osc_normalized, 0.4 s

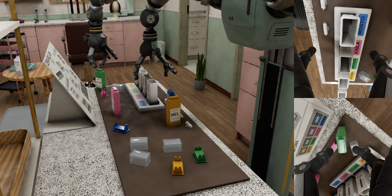R 660 -362 910, 1 0 -100, -77 -63 -1, 38, tips 0 -29 144, 23 100 132, 0 27 147, -23 103 129. L 461 -118 900, -2 0 -100, 100 -4 -2, 112, tips 0 66 145, 23 -98 133, 0 -64 147, -23 -102 129. Base. Camera 765 953 1231, -24 -90 -37, -96 26 -3

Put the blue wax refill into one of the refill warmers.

[0.000, 0.003, 0.001, 0.000, 0.000, 0.000, 0.39, 0.000, 0.000, 0.000, 0.000, 0.000, 0.000, 0.000, 0.000, 0.000, 0.000, 0.000, 0.000, -0.107, 0.580, 0.063, -0.005, -0.013, -0.085, -0.35, 0.000, -0.045, -0.001, 0.000, 0.000, 0.000, 0.000, 0.087, -0.003, 0.000, 0.000, 0.000, 0.000, 0.000, 0.000]
